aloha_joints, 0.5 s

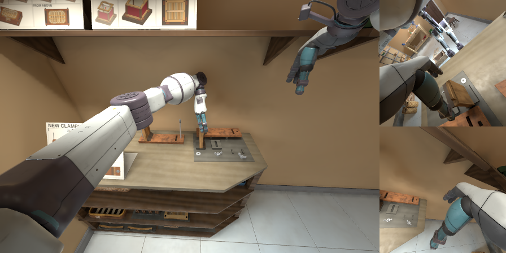R joints 112 47 -58 104 64 -104 56, 738 -229 502, 0 0 -100, 98 -17 0, 119, tips 21 -14 152, 30 130 154, 6 130 155. L joints 106 17 -82 40 114 -110 -140, 843 116 203, 9 -21 -97, 96 27 3, 117, tips 21 11 152, 30 -125 155, 6 -127 155. Torso joints 495. Camera 191 22 639, 79 21 -58, 26 -97 0
[1.848, 0.292, -1.428, 0.703, 1.996, -1.928, -2.439, 0.98, 0.021, 0.011, 0.152, 0.030, -0.125, 0.155, 0.006, -0.127, 0.155, 1.959, 0.812, -1.020, 1.815, 1.118, -1.814, 0.980, 1.00, 0.021, -0.014, 0.152, 0.030, 0.130, 0.154, 0.006, 0.130, 0.155, 0.495]

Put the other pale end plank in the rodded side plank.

[1.841, 0.281, -1.429, 0.680, 1.983, -1.923, -2.453, 0.89, 0.021, 0.003, 0.153, 0.030, -0.123, 0.155, 0.006, -0.122, 0.155, 1.958, 0.812, -1.020, 1.814, 1.118, -1.813, 0.980, 1.00, 0.021, -0.014, 0.152, 0.030, 0.130, 0.154, 0.006, 0.130, 0.155, 0.495]
